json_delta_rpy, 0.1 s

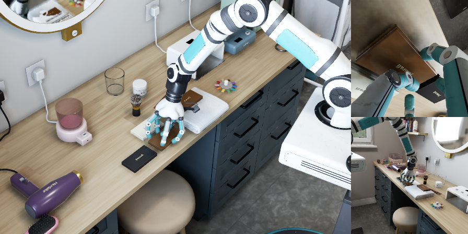R 627 79 30, 6 31 -95, 17 94 31, 61, tips 0 10 132, 38 -14 148, 31 43 147, -31 43 147, -38 -13 148. Camera -88 1338 1349, 36 -67 -65, -87 -49 3

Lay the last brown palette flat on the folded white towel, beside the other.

{"arm": {"position": {"x": 0.0, "y": 0.1, "z": 13.5}}}
